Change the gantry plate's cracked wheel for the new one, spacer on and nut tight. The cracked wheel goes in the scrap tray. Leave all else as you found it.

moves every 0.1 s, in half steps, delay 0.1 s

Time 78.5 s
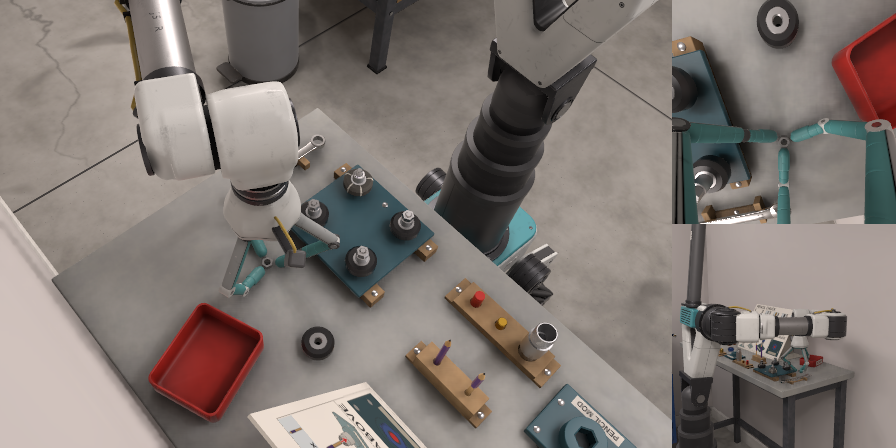C559 R487681339500600500400500502020t500483667i514508667m486508668e456603422

R502446500
R504410500
R508388503
R519382513e502438506
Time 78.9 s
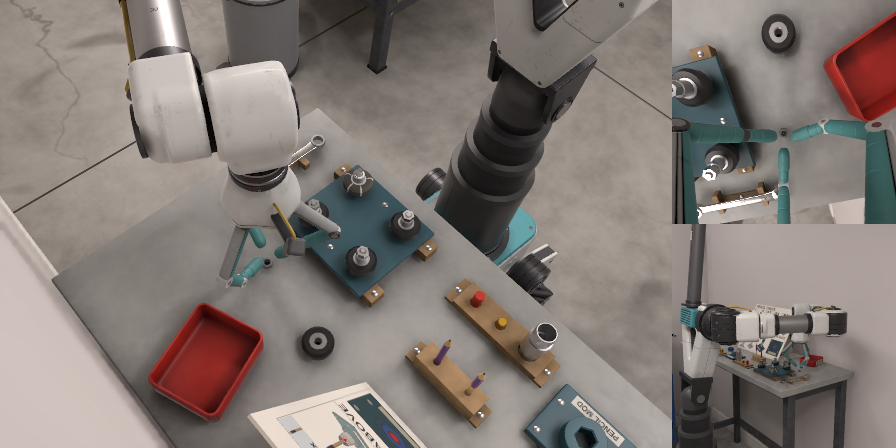C559 R487671339500600500400500502020t500483667i514508667m486508668e456598423

R532390526
R541414537
R543436539
R532464528
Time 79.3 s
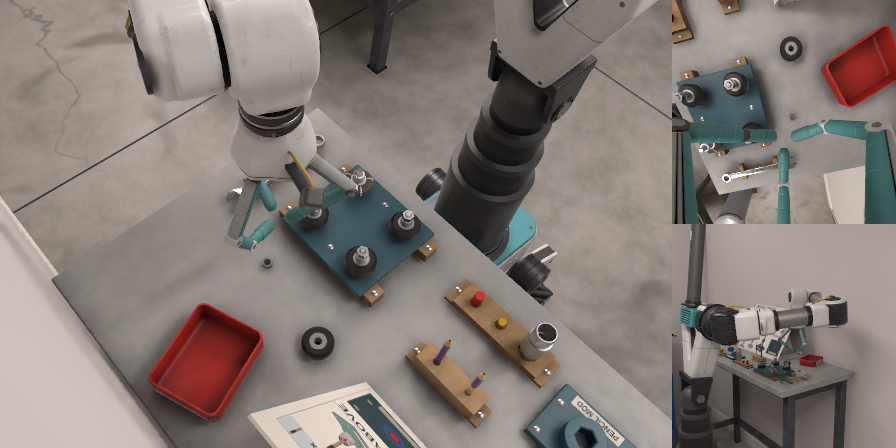C559 R493655345500600499400500502020t500483667i514509667m486508668e456590425

R519482515
hold
hold
hold
Rt500499501i501500501m499501501
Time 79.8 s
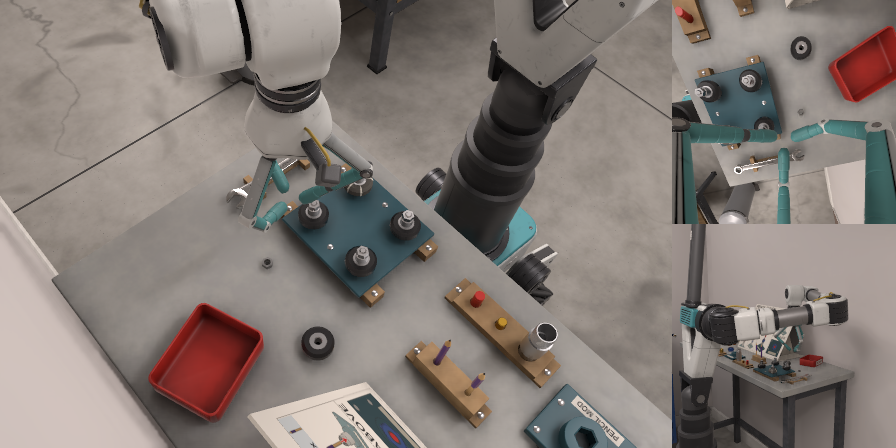C559 R494653346500600500400500502020t500483667i514509667m486508668e456588426

Rt500490511i508504510m492505510
Rt500466527i528516527m472516527
Rt500440530i552530530m448530530
Rt500442517i556532517m444532517
hold
